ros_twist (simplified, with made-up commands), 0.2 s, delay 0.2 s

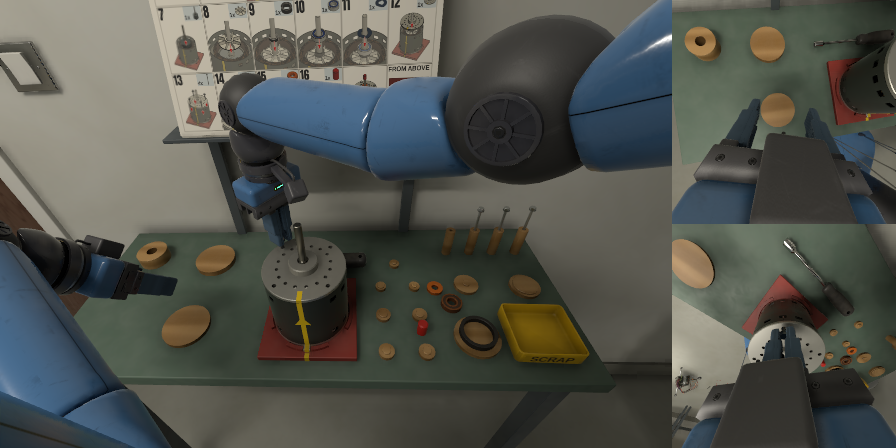R 520 235 958, -1 -1 -100, 72 -70 1, 9. L 454 445 936, 53 -22 -82, -39 -92 0, 66. Base. Camera 105 140 1314, 77 -1 -64, -5 -100 -5

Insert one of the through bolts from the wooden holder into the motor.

right_twist: {linear: {x: 0.000, y: -0.004, z: -0.025}, angular: {x: 0.00, y: 0.00, z: 0.00}}
right_gripper: {position: 0.000}
left_twist: {linear: {x: 0.000, y: 0.000, z: 0.000}, angular: {x: 0.00, y: 0.00, z: 0.00}}
left_gripper: {position: 0.066}
cmd_vel: {linear: {x: 0.000, y: 0.000}, angular: {z: 0.00}}
